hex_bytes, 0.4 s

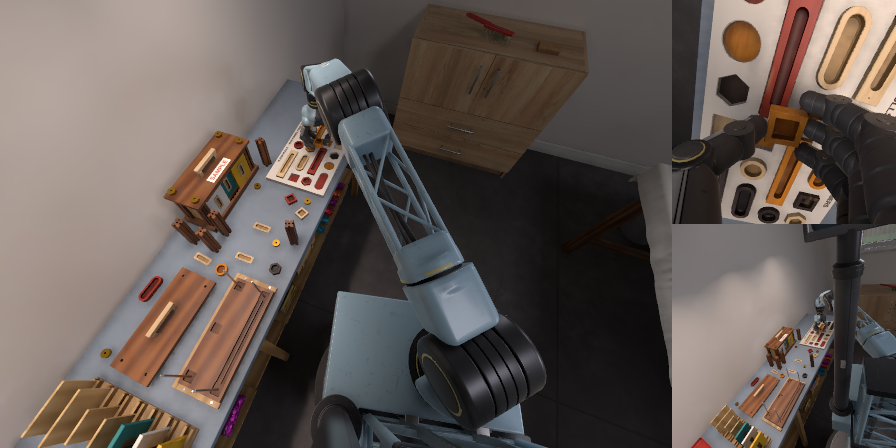R -72 861 876, 0 100 0, -99 0 11, 35, tips 0 -29 176, 30 23 177, 0 29 179, -30 23 177. Base. Camera 1723, 0 87 49, 100 0 0

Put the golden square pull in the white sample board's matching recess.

5E06D592D80780387EDDE800800800800800800800800800800800800800800800
